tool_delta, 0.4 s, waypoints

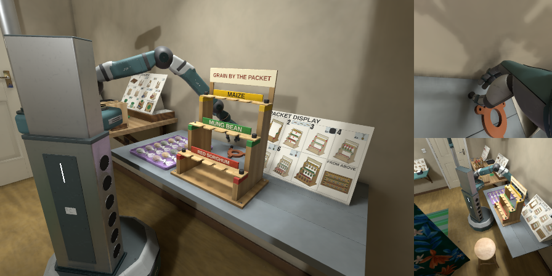R 165 393 1121, -1 100 6, 97 -1 22, 26, tips 16 27 124, 23 69 125, 6 68 125. Base. Camera 446, 1 33 95, 100 -4 0

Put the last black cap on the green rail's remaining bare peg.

R499500537500500500491t500504500i500495500m500495500 B501500500
